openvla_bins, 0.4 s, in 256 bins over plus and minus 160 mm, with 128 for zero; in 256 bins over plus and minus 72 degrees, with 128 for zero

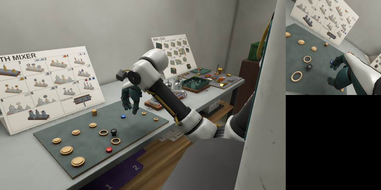R -44 51 733, -2 92 40, -57 -34 75, 29, tips 15 25 124, 24 69 126, 7 69 125, -10 40 66, -21 39 59. Base. Camera 434, 2 -92 -39

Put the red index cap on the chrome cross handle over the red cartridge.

110 151 99 129 101 116 76 128 128 128 128 128 128 128 128 128 128 128 128 128 128 128 128 128 128
